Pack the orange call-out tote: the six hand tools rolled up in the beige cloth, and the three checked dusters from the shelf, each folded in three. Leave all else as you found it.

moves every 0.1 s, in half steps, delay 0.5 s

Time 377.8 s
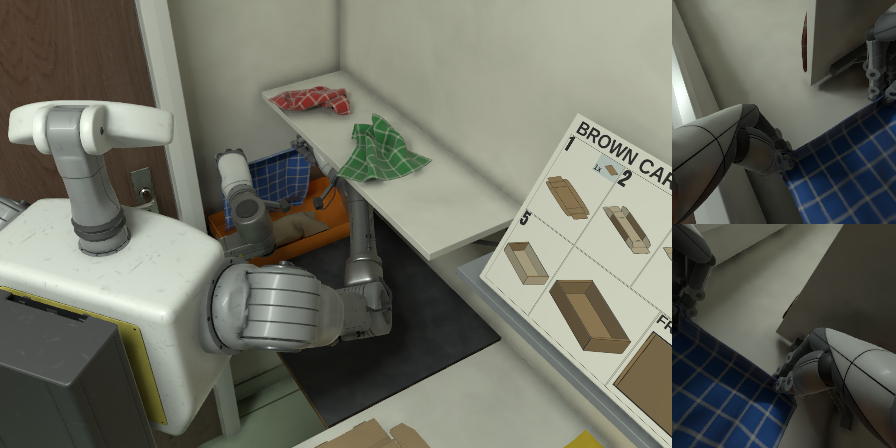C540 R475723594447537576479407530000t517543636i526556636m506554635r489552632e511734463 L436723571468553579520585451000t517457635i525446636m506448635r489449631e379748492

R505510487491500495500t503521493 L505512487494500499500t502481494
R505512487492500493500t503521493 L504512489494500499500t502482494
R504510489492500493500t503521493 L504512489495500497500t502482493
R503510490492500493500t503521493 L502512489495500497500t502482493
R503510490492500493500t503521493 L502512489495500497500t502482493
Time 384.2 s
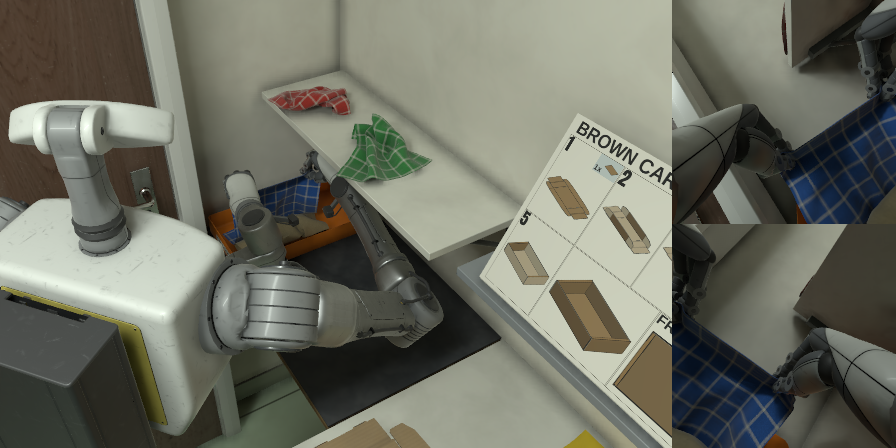C540 R481736585456564563463423552000t517543636i526556636m506554635r489552632e532726456 L441736562473569567526572436000t517457635i525445636m506448636r489449631e386752482

Rt503521493 Lt502482493
Rt503521493 Lt502482493
Rt503521493 Lt502482493
Rt503521493 Lt502482494
Rt503521493 Lt502482494
Rt503521493 Lt502482494
Rt503521493 Lt502482494
Rt503521493 Lt502482494
Rt503521493 Lt502482493
Rt503521493 Lt502482493
Rt503521493 Lt502482493
Rt503521493 Lt502482494
Rt503521493 Lt502482494
Rt503521493 Lt502482494
Rt503521493 Lt502482494
Rt503521493 Lt502482494
Rt503521493 Lt502482494
Rt503521493 Lt502482493
Rt503521493 Lt502482493
Rt503521493 Lt502482493
Rt503521493 Lt502482494
Rt503521493 Lt502482494
Rt503521493 Lt502482494
Rt503521493 Lt502482494
Rt503521493 Lt502482494
Rt503521493 Lt502482494
Rt503521493 Lt502482493
Rt503521493 Lt502482493
Rt503521493 Lt502482493
Rt503521493 Lt502482494
Rt503521493 Lt502482494
Rt503521493 Lt502482494
Rt503521493 Lt502482494
Rt503521493 Lt502482494
Rt503521493 Lt502482494
Rt503521493 Lt502482493
Rt503521493 Lt502482493
Rt503521493 Lt502482493
Rt503521493 Lt502482494
Rt503521493 Lt502482494
Rt503521493 Lt502482494
R497496498t503521493e473520502 Lt502482494
Rt503521493e449540500 Lt502482494
Rt503521493e439544501 Lt502482494
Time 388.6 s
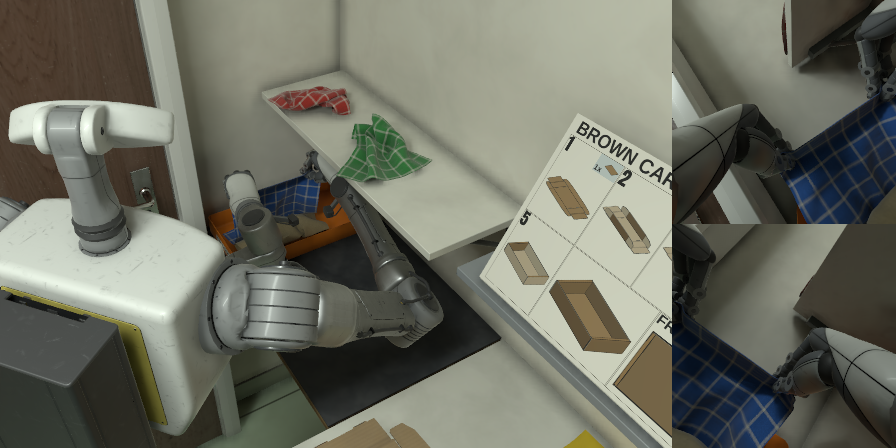C540 R481736585456564563463423552000t517543636i526556636m506554635r489552632e532726456 L441736562473569567526572436000t517457635i525445636m506448635r489449631e386752482

Rt503521493e435538503 Lt502482493
Rt503521493e436530506 Lt502482493
Rt503521493 Lt502482493
R498498499t503521493e484504507 Lt502482494
Rt503521493 Lt502482494
Rt503521493 Lt502482494
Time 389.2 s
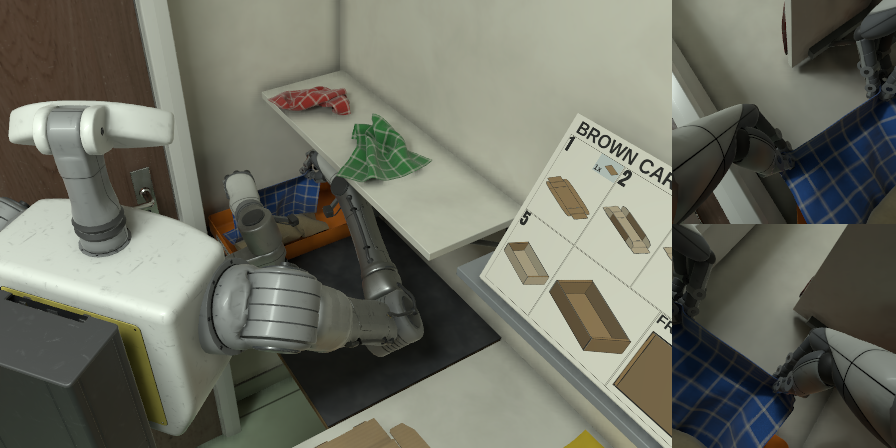C540 R481736585455564563463423552000t517543636i526556636m506554635r489552632e520735456 L441736562473569567526572436000t517457635i525445636m506448636r489449631e386752482

Rt503521493 Lt502482494
Rt503521493 Lt502482494
Rt503521493 Lt502482494
Rt503521493 Lt502482493
R498498499498500499500t503521493 L497500501t502482493
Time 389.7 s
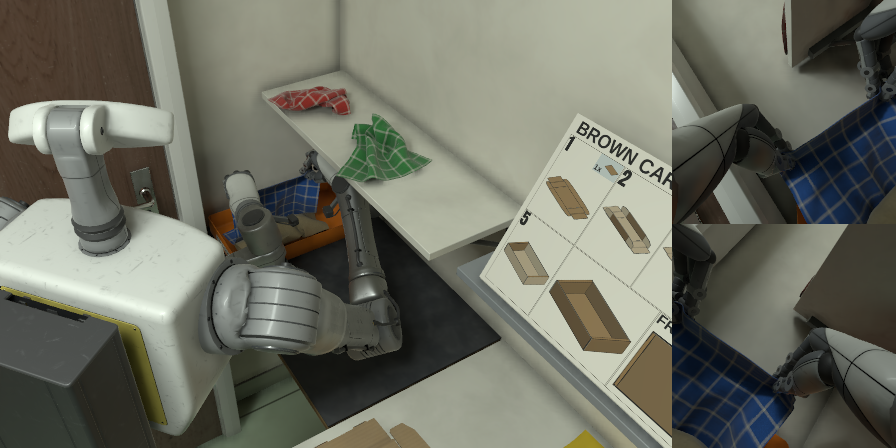C540 R481736585456564563463423552000t517543636i526556636m506554635r489552632e515738456 L441736562473569567526572436000t517457635i525445636m506448635r489449631e386752482

R495502504t503521493 L495502504498500499500t502482493
R492504509498500496500t503521493 L493504508497500498500t502482494
R490506513496500495500t503521493 L489506510495500497500t502482494
R488508512495500497500t503521493 L487508513494500499500t502482494e494496510
R488510512495500497500t503521493 L487510513494500499500t502482494
R489508514494500494500t503521493 L489510514497500498500t502482494
R491508515494500494500t503521493 L489510514497500498500t502482493
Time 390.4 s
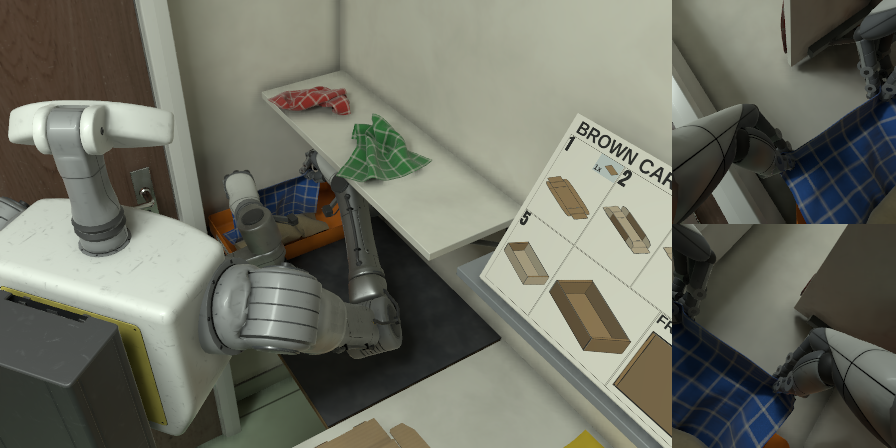C540 R480737586456565562463424553000t517543636i526556636m506554635r489552632e515737456 L441737563473570566527571435000t517457635i525446636m506448635r489449631e386752482

R489510514494502494500t503521493 L489510514495500497500t502482493
R490510513496502495500t503521493 L489510514495500497500t502482493
R490508513496500495500t503521493 L488510512495500497500t502482494
R490510513495500497500t503521493 L488510512494500499500t502482494
R489510514493500496500t503521493e503476523 L489512514494500499500t502482494
